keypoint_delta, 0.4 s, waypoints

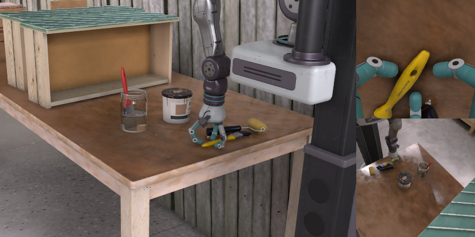R 106 523 1308, -4 100 4, -63 -6 78, 44, tips 0 -29 111, 25 14 111, -25 15 111. Camera 524, 1 32 95, 100 -3 0

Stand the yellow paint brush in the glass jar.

R500505499491499513510501488t500507498i492496496m508495496
